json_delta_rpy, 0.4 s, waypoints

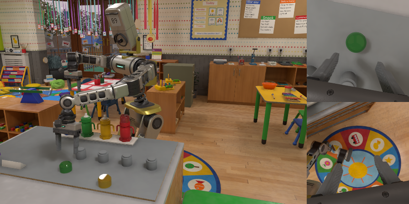R 348 -200 222, 0 0 -100, 50 -86 0, 65. L 588 371 89, 12 9 -99, 58 -81 0, 76. Base. Camera 857 1361 571, -57 -77 -27, -80 59 0

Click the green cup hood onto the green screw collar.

{"right": {"position": {"x": 0.0, "y": 0.0, "z": -0.1}}, "left": {"position": {"x": 21.6, "y": 27.5, "z": -13.3}, "rotation": {"roll": 0.7, "pitch": -1.2, "yaw": 7.5}}}
